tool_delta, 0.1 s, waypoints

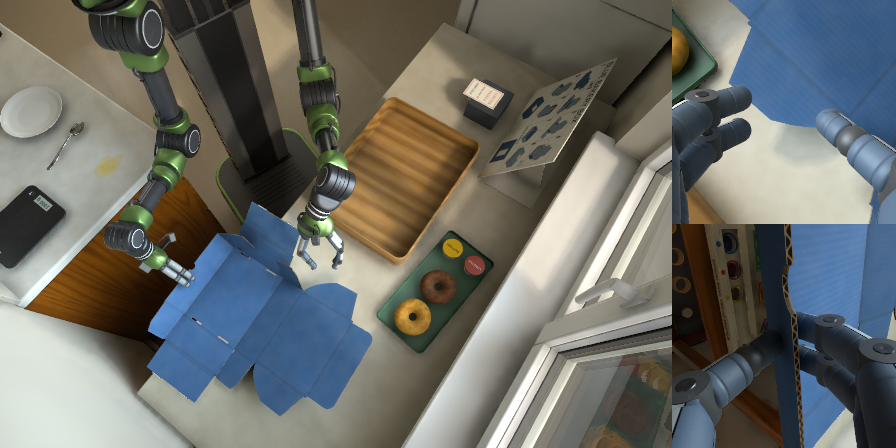R -478 1262 330, 61 69 -38, 59 -72 -37, 1, tips 0 -8 146, 12 9 147, -12 10 147. L -68 1127 336, 15 77 -62, -99 14 -7, 40, tips 0 29 146, 12 -28 146, -12 -28 146. Base. Camera 2120, -3 93 37, 100 3 0

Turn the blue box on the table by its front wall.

R500499500500500500501t500519489i500485492m500487493 L500500500500500501501t500500499i500499500m500499500
